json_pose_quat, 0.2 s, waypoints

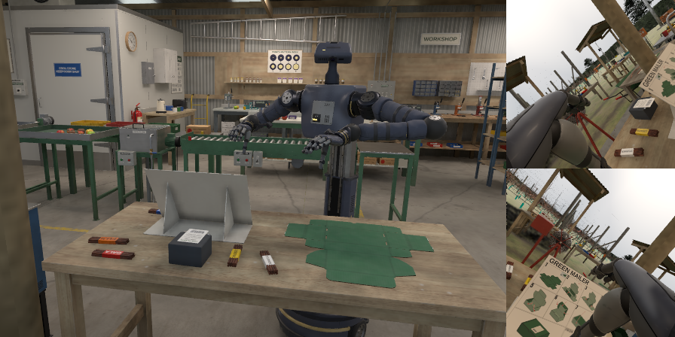R 518 -169 331, 56 26 -79, 71 34 62, 96, tips 15 -12 123, 21 106 124, 4 106 125, -13 107 122, -28 104 102. L 516 226 330, 61 -10 -79, -78 13 -61, 96, tips 15 12 123, 21 -106 124, 4 -106 125, -13 -107 122, -28 -104 102. Base. Camera 1698 1008 611, -71 -66 -23, -68 73 2
{"right": {"position": [0.518, -0.169, 0.331], "rotation": [0.174, 0.506, 0.799, 0.276], "gripper": 0.096, "thumb": [0.015, -0.012, 0.123], "index": [0.021, 0.106, 0.124], "middle": [0.004, 0.106, 0.125], "ring": [-0.013, 0.107, 0.122], "little": [-0.028, 0.104, 0.102]}, "left": {"position": [0.516, 0.226, 0.330], "rotation": [0.210, -0.611, 0.722, -0.247], "gripper": 0.096, "thumb": [0.015, 0.012, 0.123], "index": [0.021, -0.106, 0.124], "middle": [0.004, -0.106, 0.125], "ring": [-0.013, -0.107, 0.122], "little": [-0.028, -0.104, 0.102]}, "base": [0.000, 0.000, 0.000]}

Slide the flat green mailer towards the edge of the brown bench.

{"right": {"position": [0.517, -0.169, 0.331]}, "base": [0.000, 0.000, 0.124]}
